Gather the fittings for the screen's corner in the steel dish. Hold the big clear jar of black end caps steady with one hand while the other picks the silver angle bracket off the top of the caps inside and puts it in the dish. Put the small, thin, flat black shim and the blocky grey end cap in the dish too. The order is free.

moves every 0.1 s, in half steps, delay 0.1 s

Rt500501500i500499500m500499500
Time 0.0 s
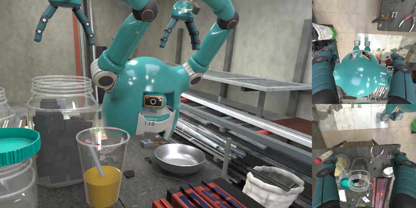C513 R432494433500600499588500548126t500425646i512574647m488574647e488465474 L523494476500600501412500452126t500575645i512426647m488426647e576462520

R513510500t500509500i500491500m500491500 L506502500501496504500
R530528498t500512500i500488500m500488500 L515506499500490513500
R552544498500498500500t500511500i500489500m500489500 L528510500499484519500
R567556497t500508499i500490499m500490499 L536514500499478525500
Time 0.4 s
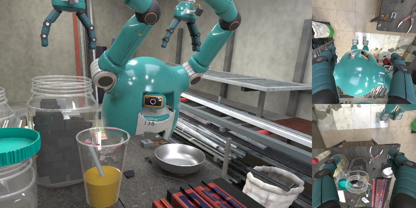C513 R437498433500600499588500548112t500435646i512564647m488564647e492467475 L525495476494600500415495447126t500575645i512426647m488426647e579463521

R573562497502498501500t500507500i500489500m500489500 L538514501500476528500
R573564497502498501500t500506500i500489500m500489500e560550522 L538514501500476528500
R573564497500498500500t500506500i500488500m500488500 L536514500500476528500
R572564496t500507500i500489500m500489500 L536516500500476528500
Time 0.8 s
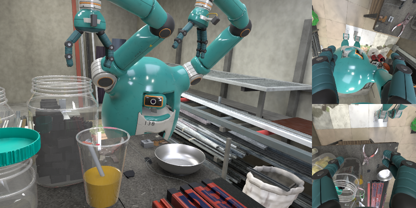C513 R451510432500600500587500549094t500442646i512553647m488553647e504477478 L531498476477597498426481435126t500575645i512426647m488426647e593469527

R572566494t500508500i500489500m500489500 L536516500500476528500
R573564493500498500500t500508500i500489500m500489500 L536516500500476528500
R573564493t500508500i500495500m500495500 L538516501500476528500
R571564492t500509500i500495500m500495500e532550529 L538516501500476528500
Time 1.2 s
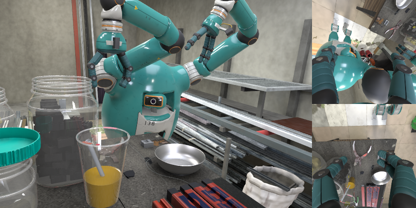C513 R469526430500600500586501551070t500452646i512539647m488539647e515490483 L539502476455589491448466422126t500575645i512426647m488426647e606476535

R572564490t500509500e523530536 L536514500500476528500e540534553
R572562488t500500499i500499500m500499500e515516540 L535516502500476528500
R568556489t500506499i500492499m500492499e514518533 L533514502499476525500
R562554488t500504500i500499500m500499500e513522524 L532516501500478523500
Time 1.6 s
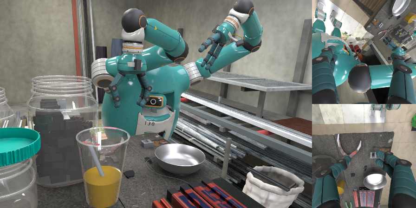C513 R483538428500600500586500551060t500459646i512536647m488536647e521498490 L546504476442580483468458415126t500575645i512426647m488426647e615484546

R548544490t500509499i500494499m500494499e505510515 L525512501501484520500
R535532491t500502500i500503500m500503500e502502511 L517508500501488515500
R519516494 L508504501499494508500
hold
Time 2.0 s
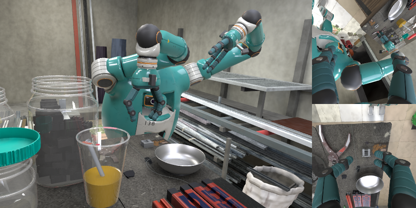C513 R494548425500600500586500551051t500465645i512533646m488533646e523501494 L552507476433570474487455412126t500575645i512426647m488426647e620490555

hold
R500500500
hold
R505516498
R512542491e505516498
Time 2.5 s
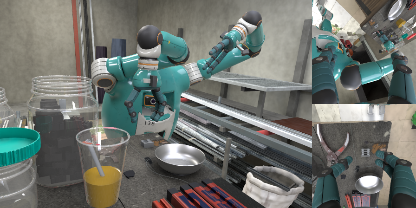C513 R495548425500600500586500551054t500464645i512535646m488535646e523501494 L552507476433569474487455412126t500575645i512426647m488426647e620490556

R514562490e503510499
R512566491e503508499
R506558496e503504499
R502546501e501504498
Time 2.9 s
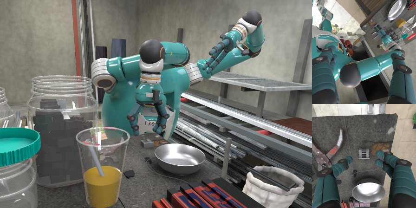C513 R497560423500600500586500551054t500464645i512535646m488535646e524504494 L552507476433569474487455412126t500575645i512426647m488426647e620490556

R500526500e500502500
R500512500
hold
hold
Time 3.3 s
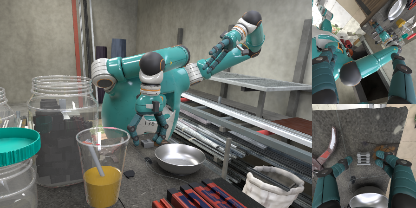C513 R498566423500600500586500551054t500464645i512535646m488535646e524505494 L552507476433569474487455412126t500575645i512426647m488426647e620490556

Ri500499500m500499500
Rt500505500i500495500m500495500
hold
Ri500495500m500495500
Rt500505500i500495500m500495500
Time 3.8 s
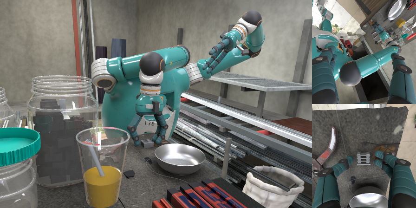C513 R498567423500600500586500551048t500467645i512532646m488532646e524505494 L552507476433569474487455412126t500575645i512426647m488426647e620490556

Rt500504500i500495500m500495500
Rt500504500i500495500m500495500
Rt500504500i500495500m500495500
Rt500504500i500495500m500495500
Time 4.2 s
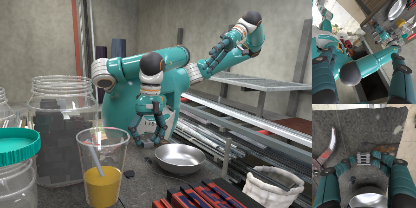C513 R498566423500600500586500551038t500471645i512527646m488527646e524505494 L552507476433569474487455412126t500575645i512426647m488426647e620490556

Rt500504500i500495500m500495500
Rt500504500i500495500m500495500
Rt500501500i500499500m500499500
Rt500504499i500497499m500497499
Rt500509497i500494498m500494498
Rt500511496i500492497m500492497
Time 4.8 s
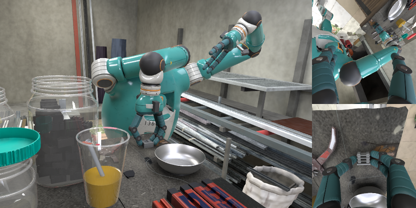C513 R498566423500600500586500551031t500474646i512523647m488523647e524505494 L552507476433569474487455412126t500575645i512426647m488426647e620490556

hold
Rt500511497i500491498m500492498
hold
hold
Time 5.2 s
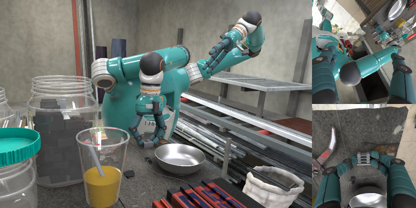C513 R498566423500600500586500551029t500476645i512522646m488522646e524505494 L552507476433569474487455412126t500575645i512426647m488426647e620490556

R500472500
R503442497
R515428478
R528434457e482464472
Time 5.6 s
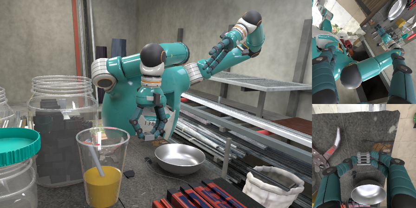C513 R498558422500600499586500551029t500476645i512522647m488522646e523502494 L552507476433569474487455412126t500575645i512426647m488426647e620490556

R544460433500502500500 L501500498
R555486418
R559502413501504498500
R559502413
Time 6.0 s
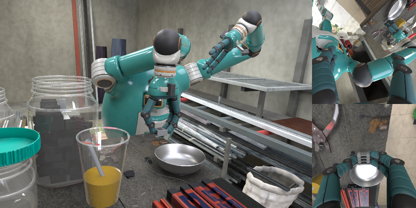C513 R508551407499600500587500550029t500476645i512522647m488522646e520498484 L552507476433569474487455412126t500575645i512426647m488426647e620490556

R555504418499502497500
R549508429
R536516447499502497500
R523518466
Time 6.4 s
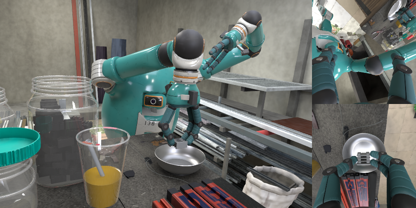C513 R517552393499600501587500549029t500476645i512522647m488522646e514502467 L552507476433569474487455412126t500575645i512426647m488426647e620490556

R512512483
R504504495498500499500
R500500500
hold
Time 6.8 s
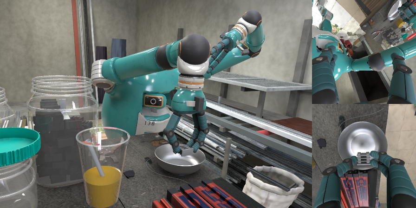C513 R520555388500600500588500548029t500476645i512522647m488522646e512504462 L552507476433569474487455412126t500575645i512426647m488426647e620490556

R500502500
R501514498
R499526497e502506501
R499534496e502508501
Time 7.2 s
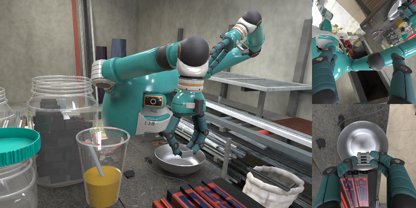C513 R520556388500600500588500548029t500476645i512522647m488522646e512505462 L552507476433569474487455412126t500575645i512426647m488426647e620490556

R499534496
R499528497
R499522497
R499514497
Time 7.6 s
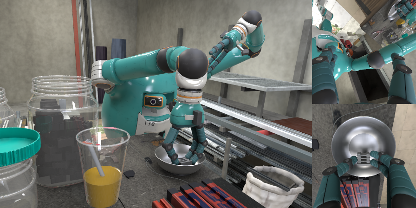C513 R520563387500600500588500548029t500476645i512522647m488522646e513507462 L552507476433569474487455412126t500575645i512426647m488426647e620490556

hold
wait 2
Rt500505499i500495499m500496499
Rt500499500i500499500m500499500
Rt500499500i500502500m500502500
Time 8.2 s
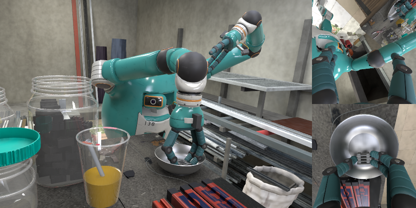C513 R520565386500600500588500548029t500476645i512522647m488522646e513508462 L552507476433569474487455412126t500575645i512426647m488426647e620490556

Rt500498500i500503500m500503500
Rt500497500i500504500m500504500
Ri500503500m500504500
Rt500498500i500504500
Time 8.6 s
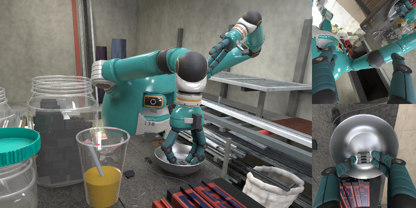C513 R520565386500600500588500548036t500472645i512526647m488525647e513508462 L552507476433569474487455412126t500575645i512426647m488426647e620490556

Rm500502500
R500486500
R500460500m500501500
R484446496
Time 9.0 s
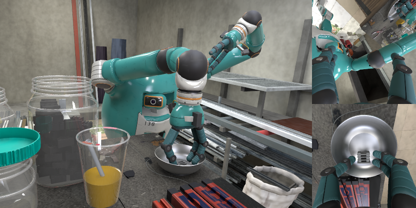C513 R520562386500600500588500548040t500471645i512529647m488528647e513507462 L552507476433569474487455412126t500575645i512426647m488426647e620490556

R455450490499500497500
R428464482
R412484479499500497500
R404500478499500497500
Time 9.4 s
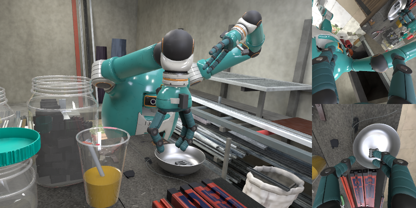C513 R509553384502600499588499548040t500471645i512529647m488528647e510502460 L552507476433569474487455412126t500575645i512426647m488426647e620490556

R404504478499500497500e472482477
R420520481499500497500
R445544488
R470556493
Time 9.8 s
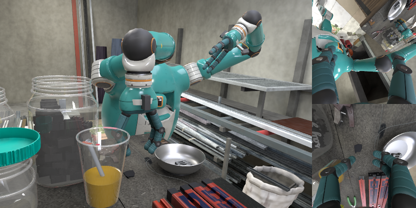C513 R492554380504600498588497548040t500471645i512529647m488528647e504499455 L552506476433569474487455412126t500575645i512426647m488426647e620490556

R491544497
R500528500
R499514502
hold
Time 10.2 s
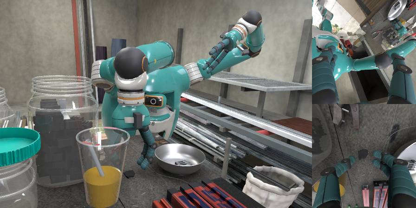C513 R488564379504600498588497548040t500471645i512529647m488528647e505503453 L552507476433569474487455412126t500575645i512426647m488426647e620490556

hold
hold
R500502500
R499506502
R497510503
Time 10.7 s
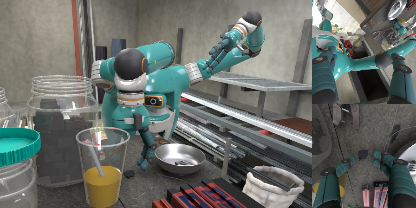C513 R488565379504600498588498548040t500471645i512529647m488528647e505503453 L552507476433569474487455412126t500575645i512426647m488426647e620490556

R495510502
R496510501
R497510501
R497512501
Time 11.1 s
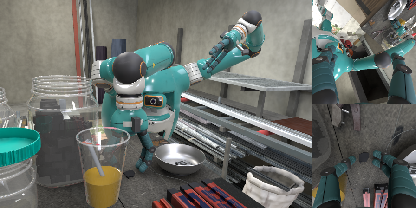C513 R487567380504600498588497548040t500471645i512529647m488528647e505504453 L552507476433569474487455412126t500575645i512426647m488426647e620490556

R500500500t500499500
Ri500499500
hold
hold
hold
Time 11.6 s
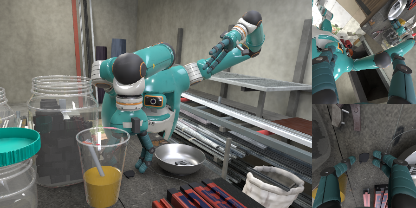C513 R487567380504600498588498548040t500471645i512528647m488528647e505504453 L552507476433569474487455412126t500575645i512426647m488426647e620490556

hold
Rt500502501i500497500m500497500
Rt500504500i500494500m500495500
Rt500505500m500495500
Rt500506500i500494500m500495500
Rt500505500i500494500m500495500
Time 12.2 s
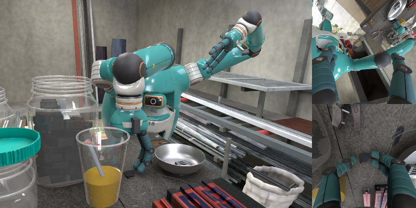C513 R487567380504600498588498548032t500474645i512523647m488524647e505504453 L552507476433569474487455412126t500575645i512426647m488426647e620490556

Rt500505500i500494500m500495500
Rt500505500i500494500m500495500
Rt500505500i500494500m500495500
Rt500505500i500494500m500495500
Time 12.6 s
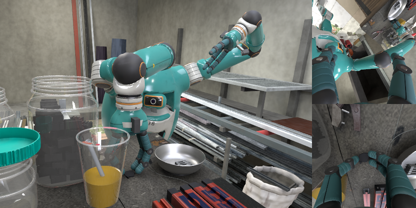C513 R487567380504600498588498548022t500479645i512517647m488519647e505504453 L552507476433569474487455412126t500575645i512426647m488426647e620490556

Rt500505500i500494500m500495500
Rt500505500i500494500m500495500
R500502500t500505500i500493499m500495500
Rt500505500i500493499m500495500
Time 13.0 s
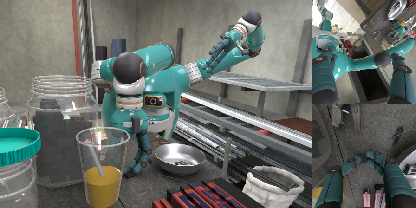C513 R487567380504600498588498548009t500486646i512512647m488513647e505504453 L552507476433569474487455412126t500575645i512426647m488426647e620490556

Rt500501500i500498499m500495500
Rm500494500
Rt500504499i500495498m500498499
Rt500507498i500493498m500496498
R498502499t500509497i500491497m500495497
hold
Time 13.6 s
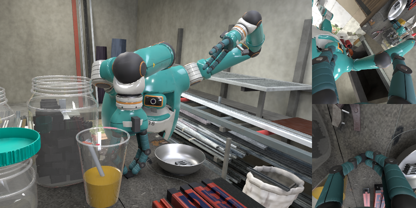C513 R487567380504600498588498548007t500486646i512511648m488510647e505504453 L552507476433569474487455412126t500575645i512426647m488426647e620490556

hold
R500492500
R500478500
R500450500
R508432503
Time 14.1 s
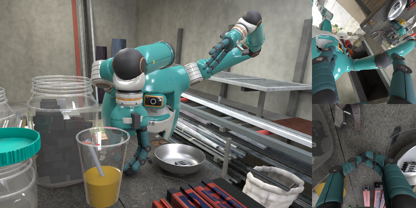C513 R487564380504600498588497548007t500486646i512511648m488510647e505503453 L552507476433569474487455412126t500575645i512426647m488426647e620490556

R534438517
R564458534501500503500
R582480545502500505500
R587496547502500505500
